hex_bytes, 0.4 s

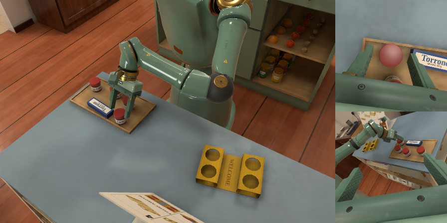R -291 475 1117, 21 34 -92, -93 36 -7, 110. L -194 724 673, -29 88 -36, -79 -1 62, 62. Base. Camera 1568, -3 74 67, 100 4 0

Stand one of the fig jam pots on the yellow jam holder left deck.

8008008008008008000007C980087E800800800707800800800
